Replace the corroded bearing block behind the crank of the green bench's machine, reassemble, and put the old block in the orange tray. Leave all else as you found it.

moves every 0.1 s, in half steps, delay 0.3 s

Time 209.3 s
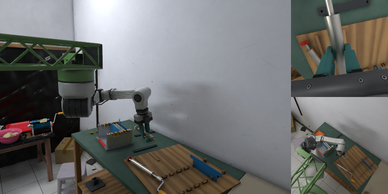C511 R499603493516598509583482552024e417557524

R415494574504500494500
R412496570504500494500
R412494569506498492500
R413494566508498487500e393518423
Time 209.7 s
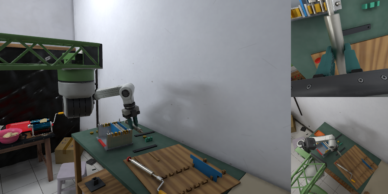C511 R482601509520597511583477552024e390561515

R420494562514500480500
R428494554520500472500
R444494545521500468500
R455494535521500468500
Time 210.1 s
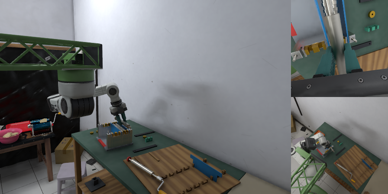C511 R463600523529594517579466550024e367566499

R469494526521500468500
R477496519522498467500e481576403
R484496514522498467500
R489496510520500466500
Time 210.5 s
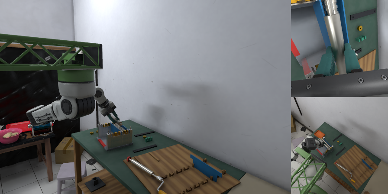C511 R453599531551580531568441543024e356582476

R492500507518502466500
R492506507519500470500
R494520506515498476500
R497536503509500484500
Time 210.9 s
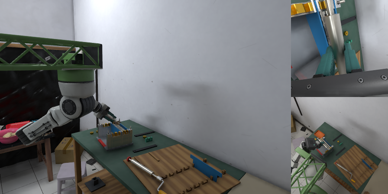C511 R450599534568560542551420532024e357600457

R500544500506500492500
R499542498
R499526498
hold
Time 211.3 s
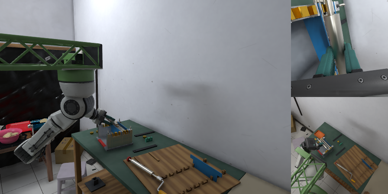C511 R449606535575547547540412525024e365613444

hold
hold
R502508499
R502520499
R500524500
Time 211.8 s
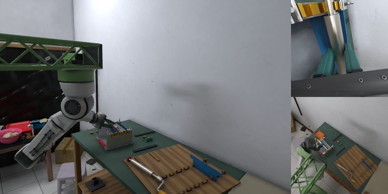C511 R449610534575547547540412525024e366614442

R498522501
R498520501
R502518499
R499510498
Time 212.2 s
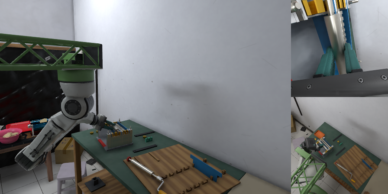C511 R450614534575547547540412525024e368616440

hold
hold
hold
R502498499500502500511
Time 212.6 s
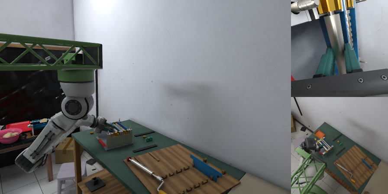C511 R449617534575547547540412525024e369617438

hold
hold
hold
hold
R500500500
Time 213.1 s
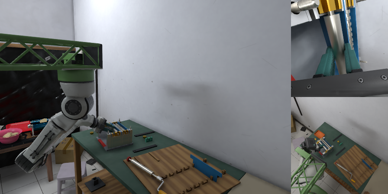C511 R450617534575547546540412525024e369617439

hold
hold
R492494494
R478486486
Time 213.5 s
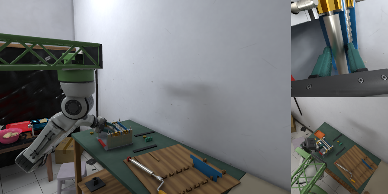C511 R450617534575547546540412525035e369617439

R473466484498500505500
R479444488492500513500
R489436491485500524500
R499446492476500536500e429386613
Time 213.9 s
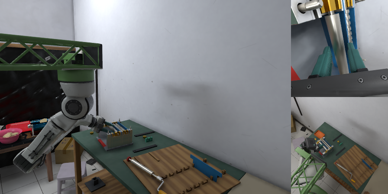C511 R446614532575548546541412526035e366615437

R507464489469500546500e443360642
R513484483465498557500
R523494469462496562500
R534496452460496562500
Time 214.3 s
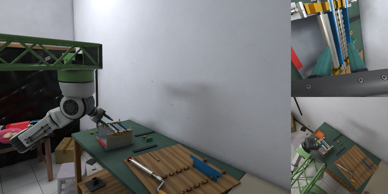C511 R445603530559572536561431538035e353592459

R546500436463494557500
R556510424468492547500e607424632
R562518417474492536500e610456606
R564524416480492528500
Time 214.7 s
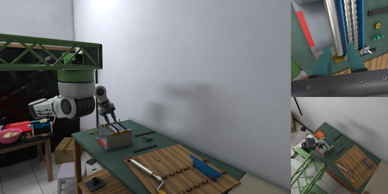C511 R452602521520597513581476554035e362564494

R565526418486492520500
R565526418489492512500
R565526418491492510500e604502544
R563530419491492510500e609492539
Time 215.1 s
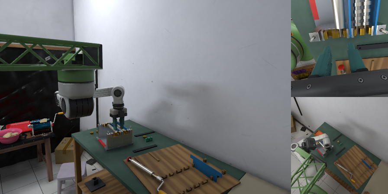C511 R466607503498600498579503561035e386559514

R561534418493492509500e604502532
R555538415492492507500e604522519
R551540415490492508500e603534509
R552540417491492510500
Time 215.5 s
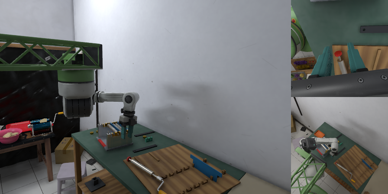C511 R479613486490599492575512565035e409560522

R545536427492494507500
R530532447495496504500
R517524469
hold
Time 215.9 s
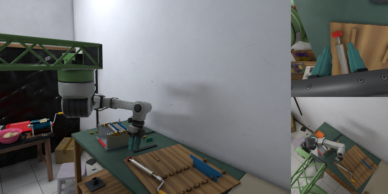C511 R490622469485598485571521568035e430568523

R501502497498500501500
hold
R500500500500500500500
R508500493
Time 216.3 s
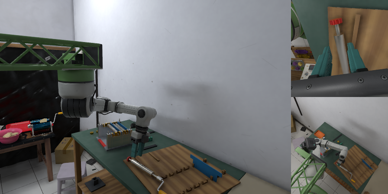C511 R492625465484597484570523568035e434571522

R520502478
R539508459
R556512441
R557516438e591512477
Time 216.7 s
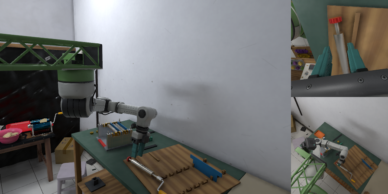C511 R494625463484597484570523568035e438571522

R543524447
R524530466
R507530483
R497528492
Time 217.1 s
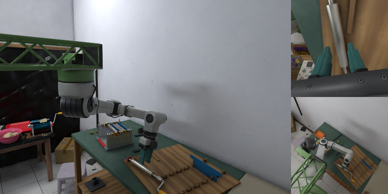C511 R505629451484597484570523568035e455575517

R494526496
R495520498
hold
R500502500
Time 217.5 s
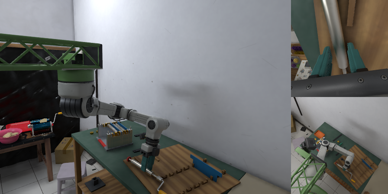C511 R505635448484597484570523568035e456579516

hold
R500502500500500500465
hold
hold
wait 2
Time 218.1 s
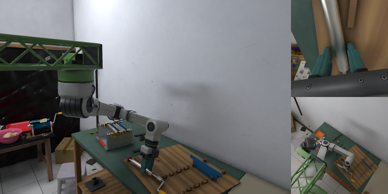C511 R505636448484597484570522568031e456579516

hold
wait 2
R499482498
R498460501
R493432515502502499500
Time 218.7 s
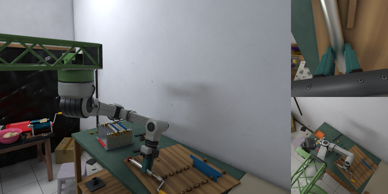C511 R505637448484597484570522568024e456579516

R486412532503504497500e483444523
R476410553506504494500e459438529
R467420571507504491500e431436532
R461432583507506491500
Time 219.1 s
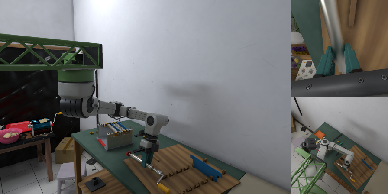C511 R504624452485598486571521567024e454572518

R457442591507506491500
R455458596509506490500
R452470601509506490500
R448476600509506490500e378496491
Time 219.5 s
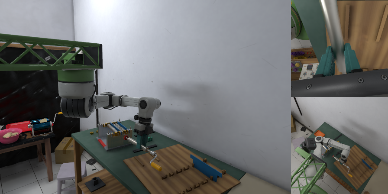C511 R496609469492599492575512565024e436560524

R443478598509506490500e378498483
R437480594509506489500e374508472
R431480589509506489500e377510462
R422478582509506489500
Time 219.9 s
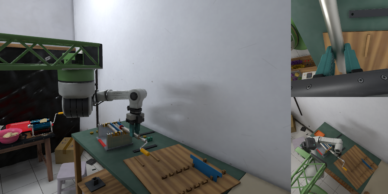C511 R485604490499600498578502562024e410558523

R419476577511506488500
R414474570511506488500e379488432
R411476562511506488500e387488423
R421478553513506483500e397508415
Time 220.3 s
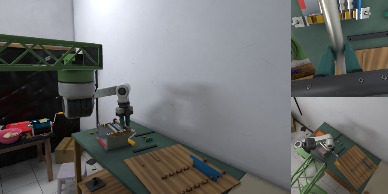C511 R468600508508600505581490558024e384560512

R437482543517504475500e414534409
R461486528519502470500e431550412
R480490515521502468500
R494496508521502468500
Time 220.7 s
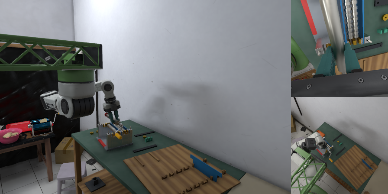C511 R452596520522597514581474552024e362562494

R498496505521500468500
R499496504520500466500
R499496503520500466500
R499496503520500466500
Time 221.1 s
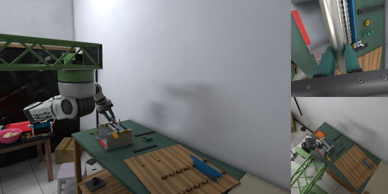C511 R449595522544585528572448545024e353577476

R500496500520500466500e515586404
R500496500520500466500
R500496500521500468500
R500496500520500466500
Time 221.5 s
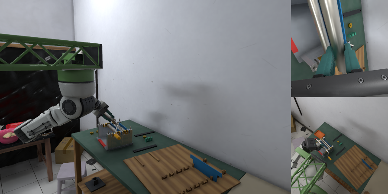C511 R449595523564566540556425535024e355597456

R498500501520500466500
R496512501519500468500
R498524501516500473500
R500540500509500484500
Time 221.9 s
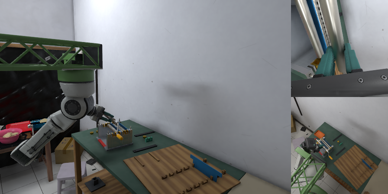C511 R449594523577542548535409523024e367615437

R500552500504500494500
R499554498e515506465
R499546498e497494473
R499526498e491492486
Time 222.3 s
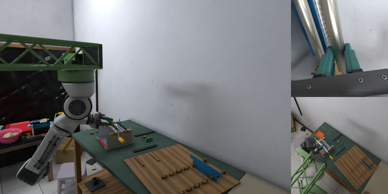C511 R449603523582527551523404515024e380625423

Re494496496
R500500500
hold
R500500500
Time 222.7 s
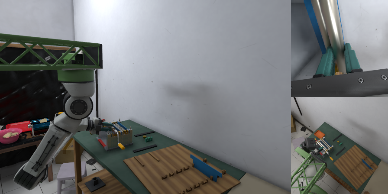C511 R449609523582528551523404515024e380624420

R501508497e496496493
R499520498e490492489
R499524498e487490487
R500522500e489492491
R500518500e487490494
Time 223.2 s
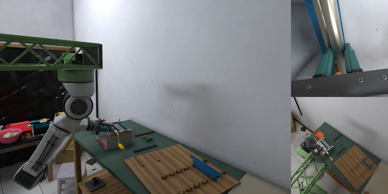C511 R449611523582528551523404515024e379623419

R500518500e487492494
R500510500e492494496
hold
R500500500500498500500
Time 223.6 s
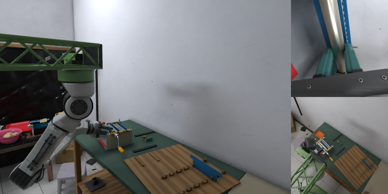C511 R449616523582528551523404515024e376621417

hold
R500500500500500500500
hold
hold
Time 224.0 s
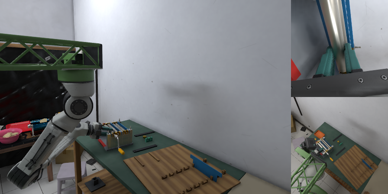C511 R449617523581527551523404514024e376621417

R500500500500500500511
hold
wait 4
R497498499
R483492489e477482489
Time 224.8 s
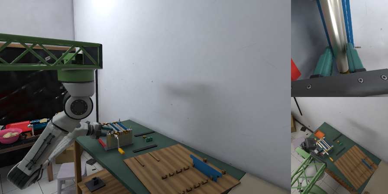C511 R449617523581527551523404514035e376621417

R470482481499500503500e454462484
R473458484494500508500e433444508
R487436492489500517500e420432544
R499440496482500527500e411416579
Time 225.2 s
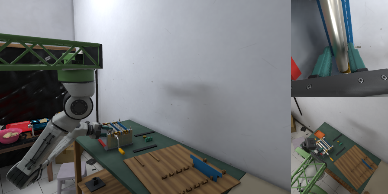C511 R446616522581528551523404514035e371617415

R504460499477500538479
R504480501470502548500
R504490501463500557500
R503496501461498564500
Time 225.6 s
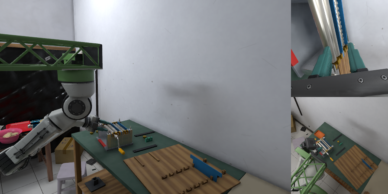C511 R444605520576545547538411524035e353599430

R507500502461498564500
R534502505467500552500
R564502508476500536500
R589504499486500522500e593448635
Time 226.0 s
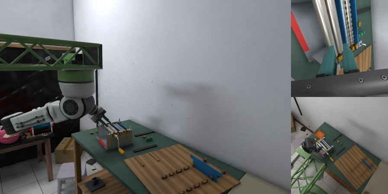C511 R444603520547583530571444544014e347567470

R602506484493500511500e602474613
R605506468496502508500e605520595
R602506458498502505500e608534581
R599506451498500505500e616528572
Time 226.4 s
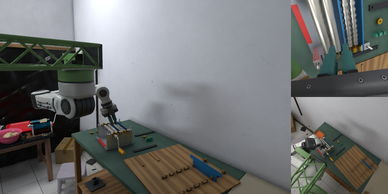C511 R459604521526595516581470551014e366555500

R598506447496500506500e620514565
R597508445496500506500e627500556
R595508444496500506500
R595506444498500505500
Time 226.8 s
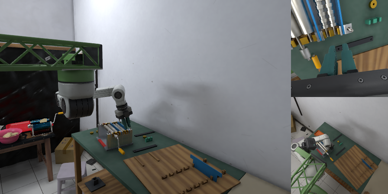C511 R481605512521597514582475551014e391560516

R597506443498502505500
R597506443496502506500
R595506444496500506500e630494504
R596506446496500506500e625492495
